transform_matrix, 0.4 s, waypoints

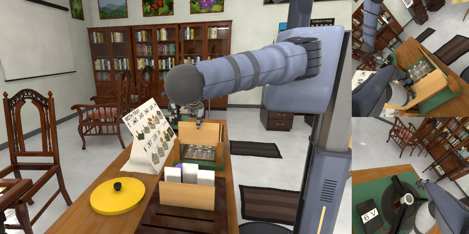R 699 -403 82, 0 1 -100, 64 -77 -1, 96, tips 15 -32 111, 21 125 111, 4 125 113, -12 126 109, -30 121 88. L 394 30 186, 1 -4 -100, -13 99 -4, 2, tips 15 -38 125, 23 -55 126, 6 -55 125, -10 -43 56, -22 -42 51. Base. Camera 167 881 501, 35 -89 -30, -93 -36 -2
right matrix: 0.767 0.642 -0.003 0.699 0.642 -0.767 0.007 -0.403 0.002 -0.007 -1.000 0.082; gripper: 0.096; thumb: 0.015 -0.032 0.111; index: 0.021 0.125 0.111; middle: 0.004 0.125 0.113; ring: -0.012 0.126 0.109; little: -0.030 0.121 0.088
left matrix: -0.991 -0.131 0.012 0.394 -0.131 0.991 -0.038 0.030 -0.007 -0.039 -0.999 0.186; gripper: 0.002; thumb: 0.015 -0.038 0.125; index: 0.023 -0.055 0.126; middle: 0.006 -0.055 0.125; ring: -0.010 -0.043 0.056; little: -0.022 -0.042 0.051
base: 0.000 0.000 0.000

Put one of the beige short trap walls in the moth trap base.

right thumb: 0.015 -0.032 0.110; middle: 0.004 0.126 0.113; little: -0.029 0.121 0.088
left matrix: -0.990 -0.139 0.012 0.393 -0.140 0.989 -0.037 0.030 -0.007 -0.039 -0.999 0.152; gripper: 0.000; thumb: 0.015 -0.049 0.121; index: 0.022 -0.049 0.123; middle: 0.006 -0.050 0.123; little: -0.021 -0.041 0.052
